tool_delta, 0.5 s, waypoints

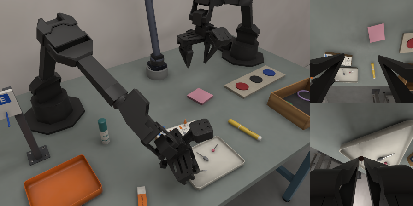R 112 555 406, 61 79 10, -17 1 99, 9. L 138 396 711, 0 100 -2, 88 1 47, 66. Camera 596, 0 62 78, 100 1 0

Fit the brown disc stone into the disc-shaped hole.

R490550483483535448491 L500500500500500500500
